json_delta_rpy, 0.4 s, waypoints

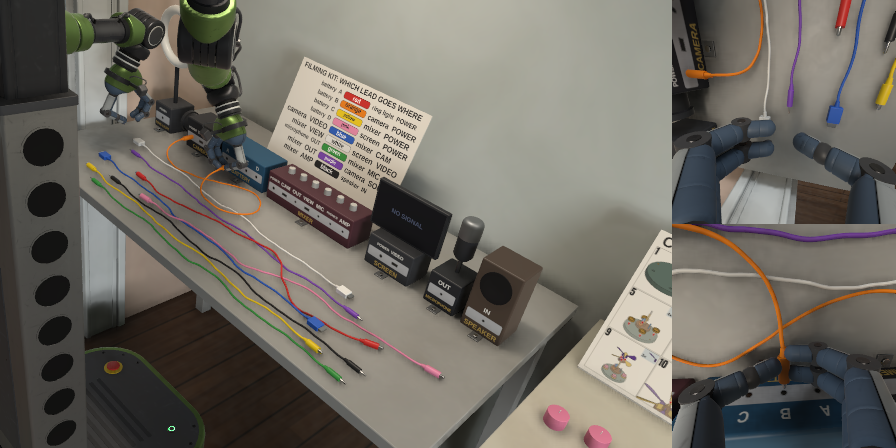R 417 69 30, 0 7 -100, -8 99 7, 3, tips 0 -11 127, 12 9 130, -12 10 130. L 298 300 88, 18 2 -98, -98 4 -18, 17, tips 0 17 129, 12 -17 131, -12 -17 131. Base. Camera -515 -981 742, 70 51 -50, 66 -73 18

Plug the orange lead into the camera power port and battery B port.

{"right": {"position": {"x": 9.7, "y": -0.7, "z": -0.5}, "rotation": {"roll": 0.0, "pitch": 4.1, "yaw": 0.0}, "grip": 0.00, "thumb": {"thumb_x": 0.0, "thumb_y": 10.2, "thumb_z": -6.2}, "index": {"index_x": 0.0, "index_y": -9.6, "index_z": -5.9}, "middle": {"middle_x": 0.0, "middle_y": -9.9, "middle_z": -5.9}}, "left": {"position": {"x": -0.5, "y": -0.5, "z": -0.1}, "rotation": {"roll": 0.1, "pitch": -0.1, "yaw": -0.3}, "thumb": {"thumb_x": 0.0, "thumb_y": 0.2, "thumb_z": 0.1}, "index": {"index_x": 0.0, "index_y": -0.1, "index_z": -0.1}, "middle": {"middle_x": 0.0, "middle_y": -0.1, "middle_z": -0.1}}, "base": {"forward": -0.6, "left": -0.4, "turn_left": 0.0}}
